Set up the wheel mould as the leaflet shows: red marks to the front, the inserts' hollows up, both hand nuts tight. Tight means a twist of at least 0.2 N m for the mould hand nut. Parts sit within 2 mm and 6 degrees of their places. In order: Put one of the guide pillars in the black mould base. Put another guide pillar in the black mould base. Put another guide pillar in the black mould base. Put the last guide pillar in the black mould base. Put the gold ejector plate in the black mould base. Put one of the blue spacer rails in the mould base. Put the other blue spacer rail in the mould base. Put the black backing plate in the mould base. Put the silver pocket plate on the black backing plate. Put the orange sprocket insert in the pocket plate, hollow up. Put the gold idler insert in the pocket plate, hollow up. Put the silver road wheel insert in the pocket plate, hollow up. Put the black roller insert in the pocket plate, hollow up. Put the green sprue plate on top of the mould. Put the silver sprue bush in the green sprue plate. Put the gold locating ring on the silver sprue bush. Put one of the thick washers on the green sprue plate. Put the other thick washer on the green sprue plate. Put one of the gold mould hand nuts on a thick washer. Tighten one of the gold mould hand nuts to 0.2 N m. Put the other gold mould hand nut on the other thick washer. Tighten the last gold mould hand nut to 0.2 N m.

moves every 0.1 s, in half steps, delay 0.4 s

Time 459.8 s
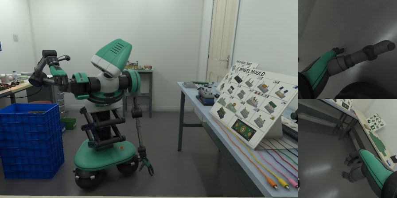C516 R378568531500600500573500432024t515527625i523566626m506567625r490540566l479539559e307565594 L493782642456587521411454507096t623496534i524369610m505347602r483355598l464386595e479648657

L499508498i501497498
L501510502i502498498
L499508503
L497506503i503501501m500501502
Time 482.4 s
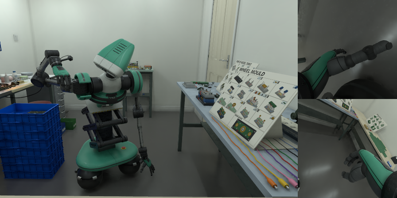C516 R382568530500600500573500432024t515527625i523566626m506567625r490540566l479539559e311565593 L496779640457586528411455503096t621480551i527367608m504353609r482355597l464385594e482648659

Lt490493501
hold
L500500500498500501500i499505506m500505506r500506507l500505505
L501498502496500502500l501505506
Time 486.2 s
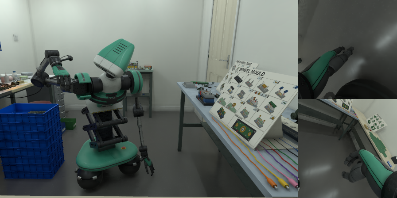C516 R382568530500600500573500432024t515527625i523566626m506567625r490540566l479539559e311565593 L496779640457587522411454506038t568412587i533364605m505354611r478357599l453385592e482647663

Lt505503496
Lt517514499m500497497
Lm500497497
Lt516515500m500497497
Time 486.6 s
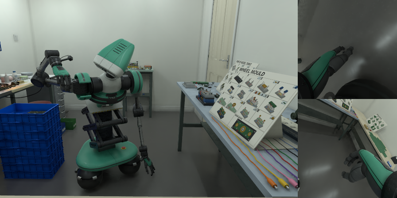C516 R382568530500600500573500432024t515527625i523566626m506567625r490540566l479539559e311565593 L496779640457587521411454506040t571413584i533366606m505351607r478357600l453387593e482647663

Lt515516497m500497497
Lt514517496m500497497
Lt513517494m500497497
Lt512516491m500498497
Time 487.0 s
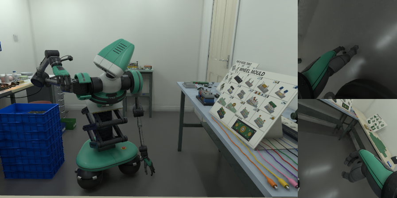C516 R382568530500600500573500432024t515527625i523566626m506567625r490540566l479539559e311565593 L496779640457587521411454506055t588427583i532366606m504348604r478358601l453387593e482647663

Lt511518492m500498497
Lt509519494m500501501
Lt508519492m500502503
Lt507518489m500504505
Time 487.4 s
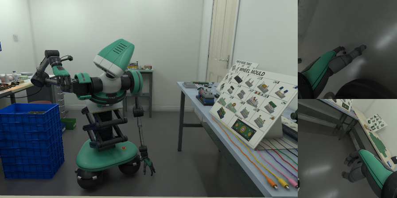C516 R382568530500600500573500432024t515527625i523566626m506567625r490540566l479539559e311565593 L496779640457587521411454506076t604446576i532366606m504345600r478358601l453387593e482647663

Lt506516487m500502502
Lt505518488m500500499
Lt503519489m500501500
Lt502519489m500502502
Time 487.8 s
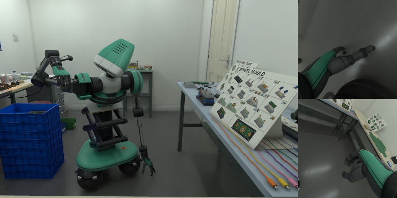C516 R382568530500600500573500432024t515527625i523566626m506567625r490540566l479539559e311565593 L496779640457587521411454506096t615469566i532366606m504346602r478358600l453387593e482647663

Lt501515486
Lt501509488
Lt501503489
Lt501499491
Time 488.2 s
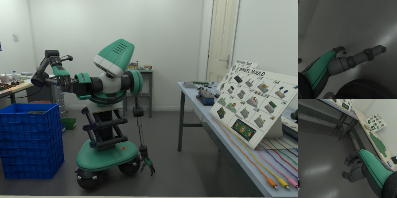C516 R382568530500600500573500432024t515527625i523566626m506567625r490540566l479539559e311565593 L496779640457587521411454506096t620491552i532366606m504348603r478357600l453387593e482647663

Lt501499492
hold
hold
Le508498499
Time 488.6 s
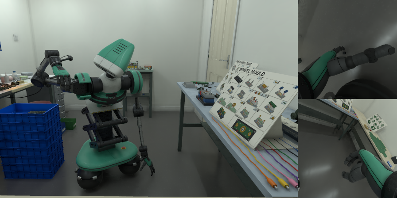C516 R382568530500600500573500432024t515527625i523566626m506567625r490540566l479539559e311565593 L496779640457587521411454506096t622498538i532366606m504349605r478357600l453387593e482647663

Le519498498
L502498499e524498500
L503498501502500499500e526498499
L504500498e525498497
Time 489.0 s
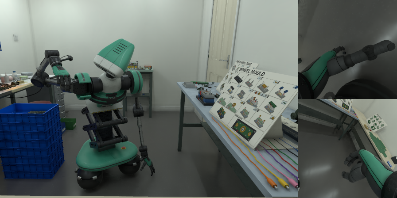C516 R382568530500600500573500432024t515527625i523566626m506567625r490540566l479539559e311565593 L496779640456587521411454506096t623496534i532366606m504349605r478357600l453387593e482647662

L498500501502500499500e515500495
L493500503504500498500
L486502504504500500500
L484508507506500499500
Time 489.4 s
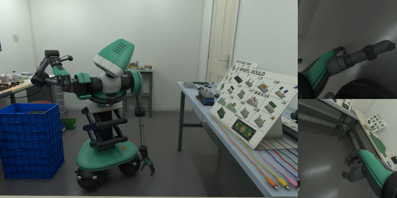C516 R382568530500600500573500432024t515527625i523566626m506567625r490540566l479539559e311565593 L496779640457587522411454506096t623496534i532366606m504349605r478357600l453387593e488647662

L487508506
L493506503
L497504499
L500502500
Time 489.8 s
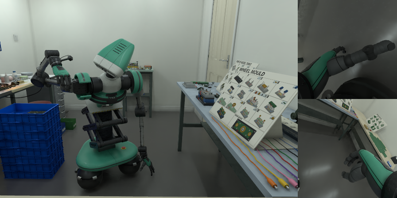C516 R382568530500600500573500432024t515527625i523566626m506567625r490540566l479539559e311565593 L493780641457587525411455505096t623496534i532366606m504349605r478357600l453387593e487647660

hold
hold
hold
hold
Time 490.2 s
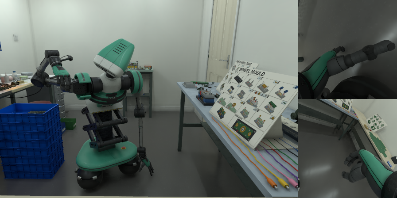C516 R382568530500600500573500432024t515527625i523566626m506567625r490540566l479539559e311565593 L493781642457587526411455504096t623496534i532366606m504349605r478357600l453387593e486648659

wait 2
Le513500494
hold
L502500499e516498493
L501500502501500502500e514500496
L502500505
L498502505502500504500
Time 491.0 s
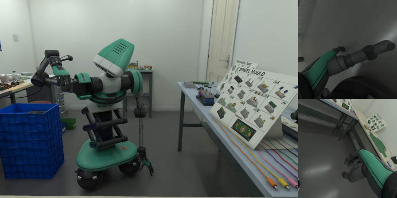C516 R382568530500600500573500432024t515527625i523566626m506567625r490540566l479539559e311565593 L493781642457587526411455504096t623496534i532366606m504349605r478357600l453387593e488647658

L497506503
L498510501
L501512502
L500512500
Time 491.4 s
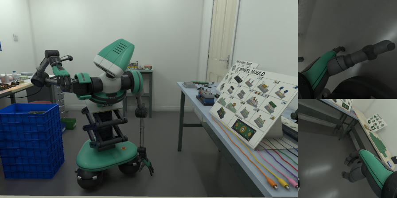C516 R382568530500600500573500432024t515527625i523566626m506567625r490540566l479539559e311565593 L492781643456586526412454504096t623496534i532366606m504349605r478357600l453387593e489647657

L500510500
L500508500
L500504500500500500500
L497502497
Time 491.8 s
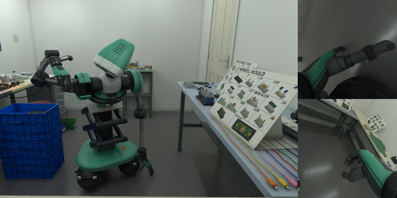C516 R382568530500600500573500432024t515527625i523566626m506567625r490540566l479539559e311565593 L492784643456586526412453504096t623496534i532366606m504349605r478357600l453387593e487648652

hold
hold
L500500500
hold
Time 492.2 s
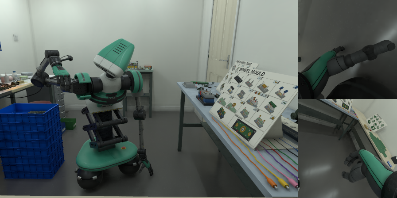C516 R382568530500600500573500432024t515527625i523566626m506567625r490540566l479539559e311565593 L492785643455586526412453504096t623496534i532366606m504349605r478357600l453387593e486649647

hold
hold
hold
hold
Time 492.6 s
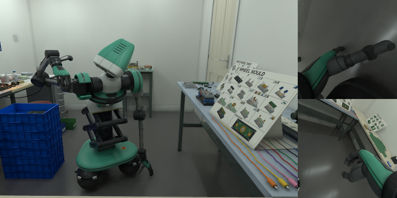C516 R382568530500600500573500432024t515527625i523566626m506567625r490540566l479539559e311565593 L492785642455586526412453504096t623496534i532366606m504349605r478357600l453387593e486649646

Li494502503
hold
Li494502503
Li497499500
Li496497498
Li495495496
Li494497497m502500500
Li495497497m503501501
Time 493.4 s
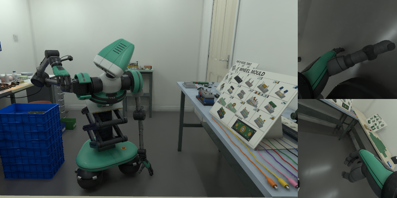C516 R382568530500600500573500432024t515527625i523566626m506567625r490540566l479539559e311565593 L492785642455586526412453504096t623496534i527368609m504349605r478357600l453387593e486649646

Lm506502502
Li497497497m507504504
Li498497497m507505505
L500500500i498497497m507505505
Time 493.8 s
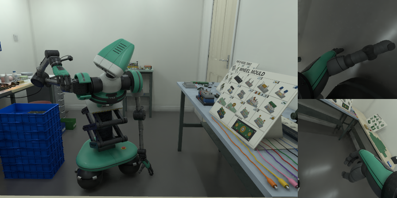C516 R382568530500600500573500432024t515527625i523566626m506567625r490540566l479539559e311565593 L492785642456586526412453504096t623496534i524366607m502348603r478357600l453387593e486649646

Li499497497
Li498497497m506504504
Lm506503504
Li497497497
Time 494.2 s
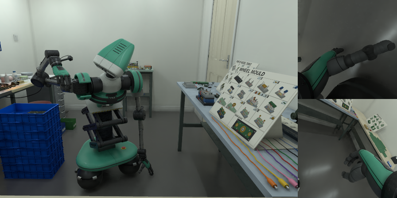C516 R382568530500600500573500432024t515527625i523566626m506567625r490540566l479539559e311565593 L492785643456586526412453504096t623496534i525366607m504348603r478357600l453387593e486649646

Li496497497m505503504
Lm505503503
L497498499i495497497m505499498
L497496499m505497497
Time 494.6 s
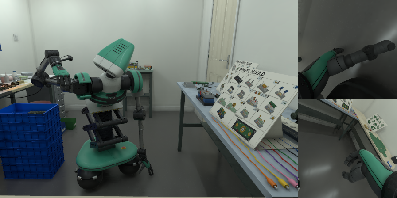C516 R382568530500600500573500432024t515527625i523566626m506567625r490540566l479539559e311565593 L492785643456586526412454504096t623496534i525367608m505348604r478357600l453387593e486649646

L500496500i495497497m504498496
L502494499i497497497m501500500
L500492500i500497497m498504504
L500490500i504497498m496507508
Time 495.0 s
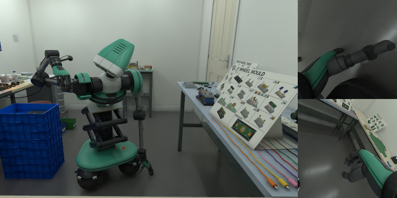C516 R382568530500600500573500432024t515527625i523566626m506567625r490540566l479539559e311565593 L492785643456586526412453504096t623496534i524367608m506346602r478357600l453387593e486649648

L501486502i506497498m495507507
L499486503i506497498m496506506
L500484500i505498497m499504504
L499486498i501497497m502501502
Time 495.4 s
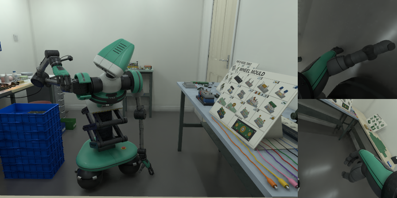C516 R382568530500600500573500432024t515527625i523566626m506567625r490540566l479539559e311565593 L492783642456586526412453504096t623496534i522368609m505345600r478357600l453387593e488648653

L500488500i497501501m503499499
Li496502502m503497497
Li497503503
hold
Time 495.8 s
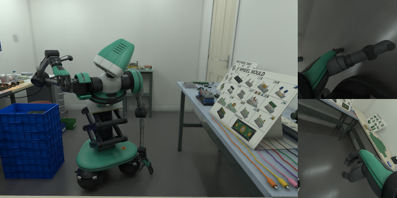C516 R382568530500600500573500432024t515527625i523566626m506567625r490540566l479539559e311565593 L492780642456586526412453504096t623496533i529365606m501352607r478357600l453387593e490647659

hold
hold
hold
hold
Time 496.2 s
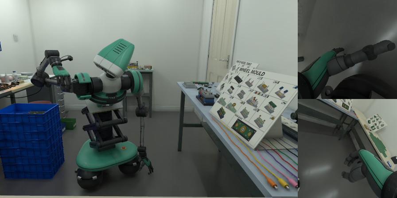C516 R382568530500600500573500432024t515527625i523566626m506567625r490540566l479539559e311565593 L492779643456586526412453504096t623496533i526366607m504350605r478357600l453387593e490647661

hold
hold
hold
hold
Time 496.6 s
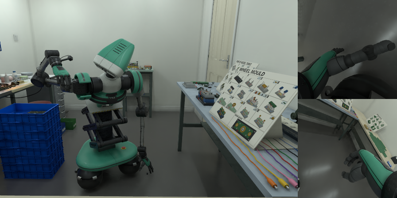C516 R382568530500600500573500432024t515527625i523566626m506567625r490540566l479539559e311565593 L492779643455586526412453504096t623496533i525366607m504350605r478357600l453387593e490647661

hold
hold
hold
hold
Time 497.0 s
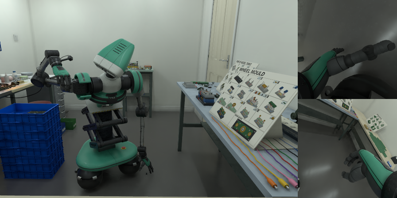C516 R382568530500600500573500432024t515527625i523566626m506567625r490540566l479539559e311565593 L492779642455586526412453504096t623496533i525366607m504350605r478357600l453387593e490647661

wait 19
L502494499
L502488499
L503480501
L504474500
L506468499
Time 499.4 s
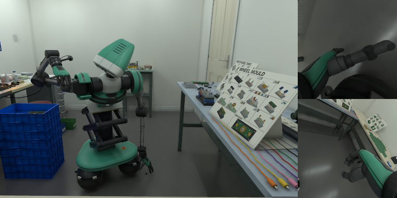C516 R382568530500600500573500432024t515527625i523566626m506567625r490540566l479539559e311565593 L492779642455586526412453504096t623496533i525366607m504350605r478357600l453387593e490646661

L506464499
L506464499e527482530
L504470500
L503480501
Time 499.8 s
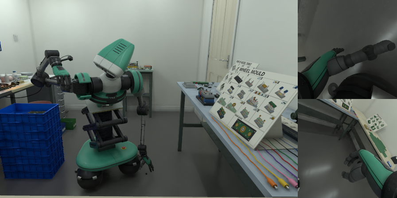C516 R382568530500600500573500432024t515527625i523566626m506567625r490540566l479539559e311565593 L493773642456586526412453504096t623496533i525366607m504350605r478357600l453387593e493644668

L502488499
hold
L500498500
hold
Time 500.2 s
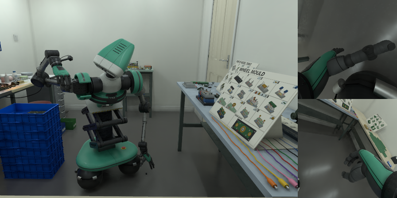C516 R382568530500600500573500432024t515527625i523566626m506567625r490540566l479539559e311565593 L494767642456586526412453504096t623496533i525366607m504350605r478357600l453387593e497640674

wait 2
R499494503 L502494499
R499484503e496488500 L501486497e486488504
R499474503e491474500 L503476497497500499500e476478504
R497466503497500499500e488462503 L502468495e474468501
R499462503e488454503 L499462498e475462498
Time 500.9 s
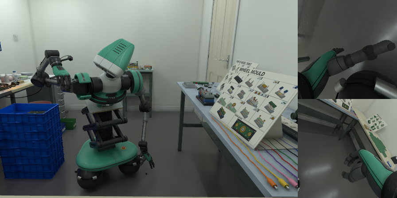C516 R382568530500600500573500432024t515527625i523566626m506567625r490540566l479539559e311565593 L494766642455586526412453504096t623496533i525366607m504350605r478357600l453387593e498640675

R499454503e487446501 L499454498e474456501
R498448501e488440497 L502448499e476452504
R500448500e488440497 L500448500e479452503
R500452500e488442499 L500452500e482454499
